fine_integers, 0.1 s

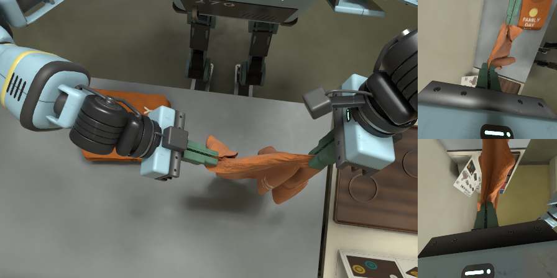R 460 -18 1277, 10 81 -57, -97 -5 -23, 3. L 452 134 1428, 40 -26 -88, -91 1 -42, 3. Base. Camera 509 -16 2002, -11 -1 -99, -12 99 0
45961,-1819,127705,-17268,14568,6439,276,45164,13385,142832,-20078,21405,-7204,255,0,0,0

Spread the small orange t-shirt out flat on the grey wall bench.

45967,-1822,127602,-17264,14588,6441,1976,45160,13396,142865,-20066,21407,-7216,0,12,2,0
